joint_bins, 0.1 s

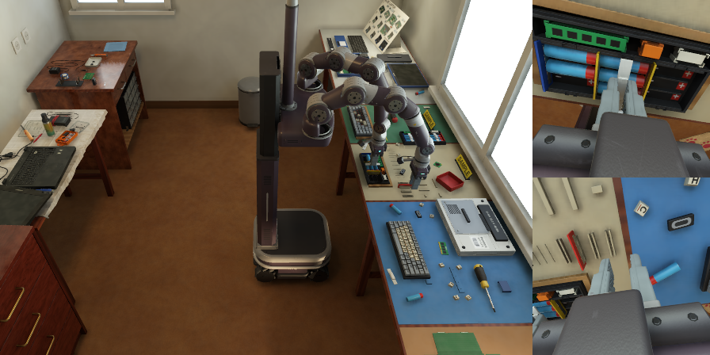R joints 8 54 32 62 1 32 -9, 521 -255 96, 0 1 -100, 1 -100 -1, 24. L joints -35 62 17 88 -1 13 37, 384 -39 52, -1 1 -100, 2 -100 -1, 11. Torso joints 800. Base. Camera -176 -1720 1435, 1 75 -66, 100 -1 0

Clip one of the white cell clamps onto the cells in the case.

128 128 128 128 128 128 128 65 127 130 128 126 128 128 129 0 128 128 128 128
